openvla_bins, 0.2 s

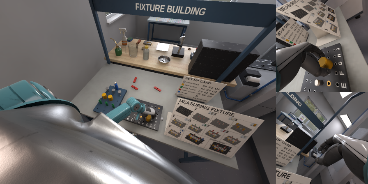R 499 37 321, 32 14 94, 46 -89 -2, 26, tips 15 26 125, 24 67 125, 6 67 126. L 79 188 697, 0 62 79, -98 15 -12, 47, tips 15 -16 124, 24 -78 125, 7 -78 126. Base. Head 34 52. Camera 724, 0 -62 -79

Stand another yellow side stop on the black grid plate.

128 128 128 128 128 128 69 128 128 128 128 128 128 128 128 128 128 122 121 128 128 128 126 128 128 128 128 128 128 128 128 128 128 128 128 128 128
